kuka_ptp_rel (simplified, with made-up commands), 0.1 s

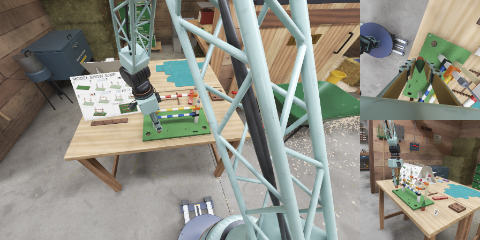R joints -38 33 120 -15 30 117, 556 357 141, 5 -13 -99, 91 42 -1, 32. Torso joints 146. Base. Camera 58 213 754, 66 2 -75, 4 -100 0

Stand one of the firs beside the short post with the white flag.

PTP_REL {A1 -1.18, A2 1.70, A3 -2.15, A4 0.28, A5 0.57, A6 0.88}
GRIP(26.0)
